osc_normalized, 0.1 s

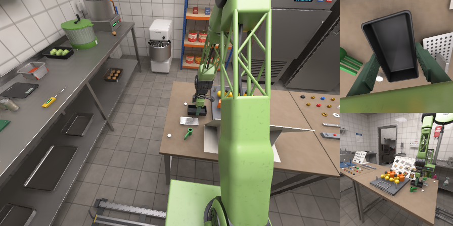R 684 102 32, 0 0 -100, -100 -6 0, 69. Base. Camera 17 205 772, 64 9 -77, 13 -99 0

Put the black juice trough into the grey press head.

[0.028, -0.031, 0.108, 0.000, 0.000, 0.000, -0.22, 0.000, 0.000, 0.000]
